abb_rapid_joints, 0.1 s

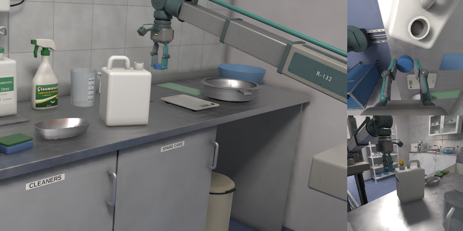R joints -3 103 206 173 0 -104 -84, 864 39 221, -1 0 -100, 100 -5 -1, 40. Torso joints 647. Camera -310 1280 498, 63 -73 -26, -73 -67 9
MoveAbsJ [-2.8,103.2,205.6,172.6,-0.1,-103.6,-84.1], vmax, fine, tool0;
g_MoveTo 39.5;
Set_torso [647.2];

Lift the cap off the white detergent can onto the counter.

MoveAbsJ [-0.9,98.7,192.5,160.1,-0.4,-99.1,-57.1], vmax, fine, tool0;
g_MoveTo 33.7;
